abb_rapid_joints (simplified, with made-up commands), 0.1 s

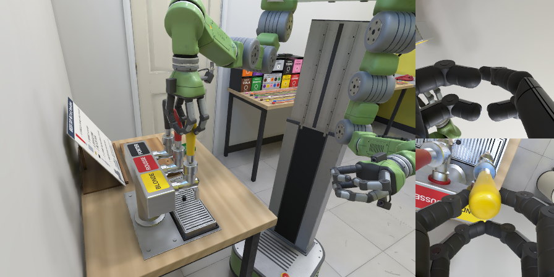R joints -12 48 42 24 118 150 38, 657 -70 355, 0 0 -100, -5 100 0, 24, tips 19 -19 146, 18 20 146, -18 4 141, -18 -5 141. L joints 40 -6 -9 126 93 -80 -151, 523 282 292, 92 -36 -16, 40 85 35, 0, tips 0 0 147, 18 -11 108, -18 -11 108, -18 11 108. Torso joints 833. Base. Camera 1010 352 605, -64 -62 -45, -71 70 4
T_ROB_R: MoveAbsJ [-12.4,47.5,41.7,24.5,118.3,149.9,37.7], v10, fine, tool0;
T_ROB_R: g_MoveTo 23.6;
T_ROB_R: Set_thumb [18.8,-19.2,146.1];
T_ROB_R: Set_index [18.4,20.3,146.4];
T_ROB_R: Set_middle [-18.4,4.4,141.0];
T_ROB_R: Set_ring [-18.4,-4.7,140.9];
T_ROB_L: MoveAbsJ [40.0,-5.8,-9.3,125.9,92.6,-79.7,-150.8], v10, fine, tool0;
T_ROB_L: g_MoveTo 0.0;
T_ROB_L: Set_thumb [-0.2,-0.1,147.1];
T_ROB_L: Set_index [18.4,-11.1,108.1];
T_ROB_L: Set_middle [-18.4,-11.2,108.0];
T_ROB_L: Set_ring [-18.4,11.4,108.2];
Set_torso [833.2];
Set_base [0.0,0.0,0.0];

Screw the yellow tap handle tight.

T_ROB_R: MoveAbsJ [-11.7,46.3,42.8,25.2,116.9,151.5,64.6], v60, fine, tool0;
T_ROB_R: g_MoveTo 8.6;
T_ROB_R: Set_thumb [18.8,18.1,124.1];
T_ROB_R: Set_index [18.4,-30.7,111.4];
T_ROB_R: Set_middle [-18.4,-28.6,116.1];
T_ROB_R: Set_ring [-18.4,28.1,116.0];
T_ROB_L: MoveAbsJ [40.0,-5.9,-9.4,125.8,92.7,-79.6,-151.1], v10, fine, tool0;
T_ROB_L: Set_index [18.4,-11.7,108.7];
T_ROB_L: Set_middle [-18.4,-11.8,107.8];
T_ROB_L: Set_ring [-18.4,11.4,108.7];
Set_torso [834.4];
